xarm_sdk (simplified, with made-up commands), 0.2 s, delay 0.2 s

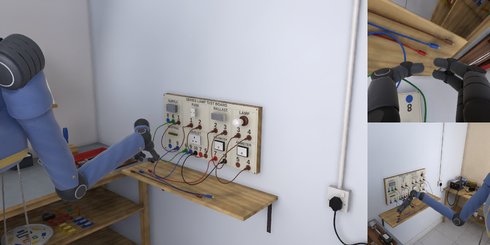R 947 -243 899, 51 18 -84, 2 98 22, 18, tips 0 -21 158, 15 19 160, -15 19 161. Base. Camera -832 -1059 1577, 92 31 -24, 32 -95 -1
arm.set_servo_cartesian([947.1, -243.0, 899.2, 165.4, 29.7, 171.3])
arm.set_gripper_position(100)
arm.move_thumb(0.0, -21.2, 158.5)
arm.move_index(15.2, 19.2, 160.4)
arm.move_middle(-15.2, 19.1, 160.6)
base.move(0.0, 0.0, 0.0)

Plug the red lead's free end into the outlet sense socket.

arm.set_servo_cartesian([961.5, -251.0, 869.4, 166.3, 29.9, 183.0])
arm.set_gripper_position(67)
arm.move_thumb(0.0, -17.6, 157.0)
arm.move_index(15.2, 16.7, 158.8)
arm.move_middle(-15.2, 16.0, 159.0)
base.move(0.2, -0.1, 0.0)
